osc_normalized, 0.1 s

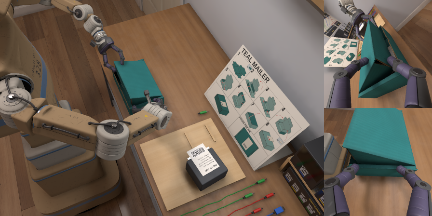R 444 -198 830, 1 75 -66, 100 -1 0, 79, tips 0 -48 146, 0 47 147. L 404 33 855, 15 -93 -34, -70 14 -70, 38, tips 0 28 146, 0 -27 146. Base. Camera 224 -897 1910, 21 50 -84, 91 -40 -1

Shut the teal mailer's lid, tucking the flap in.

[0.000, 0.000, 0.000, 0.000, 0.000, 0.000, -0.26, 0.000, 0.000, 0.000, 0.000, 0.000, 0.000, -0.004, 0.001, -0.006, 0.000, -0.005, -0.002, 0.64, 0.000, 0.000, 0.000, 0.000, 0.000, 0.000, 0.000, 0.000, 0.000]
